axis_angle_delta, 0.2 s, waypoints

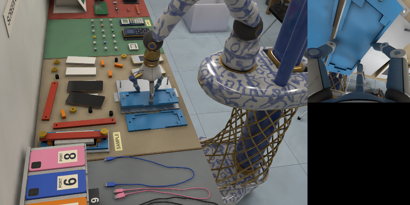R 441 28 48, 0 -7 -100, -1 -100 7, 87, tips 0 -61 146, 39 26 146, -38 26 146. Base. Camera 670 1032 892, -19 -73 -66, -98 19 7

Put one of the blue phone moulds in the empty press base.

position: 0.0 0.0 -0.9; rotation: 0.22 0.97 0.14 0.1; gripper: 7.2; thumb: 0.0 1.0 0.1; index: -0.3 -0.5 0.0; middle: 0.4 -0.6 0.0
base: 0.0 0.0 0.0
